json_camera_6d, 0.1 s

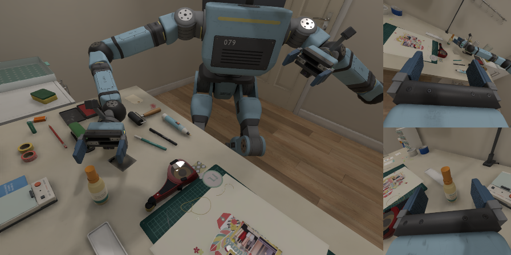R -243 75 503, 6 72 -69, -100 -1 -9, 94. L 327 -173 565, -80 42 -43, -59 -70 40, 94. Camera 493, 6 -79 -61
{"right": {"position": [-0.243, 0.075, 0.503], "rotation": [0.072, -0.692, -0.718, -0.996, -0.008, -0.092], "gripper": 0.094}, "left": {"position": [0.327, -0.173, 0.565], "rotation": [0.127, -0.574, -0.809, -0.588, -0.701, 0.404], "gripper": 0.094}}

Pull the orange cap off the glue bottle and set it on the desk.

{"right": {"position": [-0.242, 0.083, 0.502], "rotation": [0.071, -0.693, -0.718, -0.996, -0.008, -0.091], "gripper": 0.070}, "left": {"position": [0.327, -0.173, 0.565], "rotation": [0.127, -0.573, -0.809, -0.588, -0.701, 0.404], "gripper": 0.094}}
